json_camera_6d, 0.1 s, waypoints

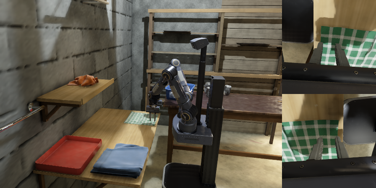R 138 172 2096, -2 96 27, 99 7 -15, 27. L 100 222 1915, -2 96 27, -99 -6 15, 27. Base. Camera 770, 2 -96 -27
{"right": {"position": [0.138, 0.172, 2.096], "rotation": [0.166, -0.266, 0.949, 0.986, 0.066, -0.154], "gripper": 0.027}, "left": {"position": [0.100, 0.222, 1.915], "rotation": [-0.167, 0.262, -0.950, -0.986, -0.065, 0.155], "gripper": 0.027}, "base": [0.000, 0.000, 0.000]}

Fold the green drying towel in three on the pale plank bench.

{"right": {"position": [0.146, 0.188, 2.103], "rotation": [0.166, -0.264, 0.950, 0.986, 0.073, -0.152], "gripper": 0.027}, "left": {"position": [0.109, 0.239, 1.917], "rotation": [-0.168, 0.262, -0.950, -0.985, -0.077, 0.153], "gripper": 0.027}, "base": [0.000, 0.000, 0.000]}
